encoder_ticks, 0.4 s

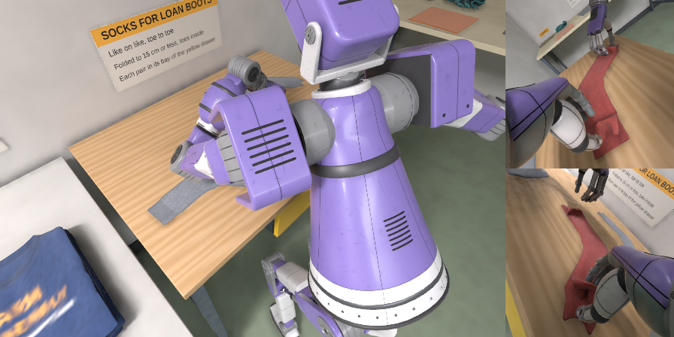R joints 1 61 31 114 97 -69 -49, 378 -359 844, 5 6 -100, 60 79 8, 42, tips 15 18 125, 21 75 125, 4 76 125, -12 76 122. L joints 74 19 -45 117 57 -88 -3, 430 -48 896, 1 -3 -100, -31 95 -3, 32, tips 15 -23 124, 21 -71 125, 4 -70 125, -12 -71 122. Torso joints 372. Base. Camera -237 319 1477, 61 -25 -75, -42 -91 -3
2057,2744,2398,3342,3148,1265,1489,42,15,18,125,21,75,125,4,76,125,-12,76,122,2891,2268,1534,3384,2700,1047,2014,32,15,-23,124,21,-71,125,4,-70,125,-12,-71,122,372,0,0,2048

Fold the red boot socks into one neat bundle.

2060,2740,2384,3334,3145,1273,1479,40,15,21,125,21,74,125,4,75,125,-12,74,122,2891,2279,1541,3393,2712,1041,2014,38,15,-20,124,21,-74,125,4,-73,125,-12,-74,122,372,0,0,2048
